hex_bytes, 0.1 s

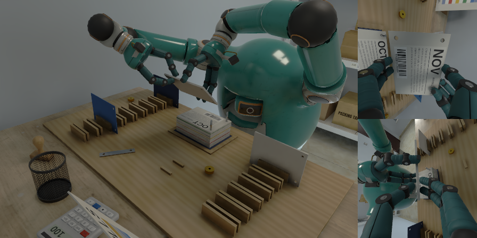R -16 281 775, 83 55 -9, -51 68 -52, 8, tips 0 -13 145, 12 12 147, -12 12 147. L 52 310 763, -48 72 -51, -50 -69 -52, 99, tips 0 59 146, 12 -57 147, -12 -57 147. Base. Camera 512, 1 48 88, 100 -2 0

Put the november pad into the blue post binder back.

7A77F57777A67C57EDCFC8007EF8008008127FF80080F8007F47B280B89B7FD7FD53E800800800800800800800800800800800800
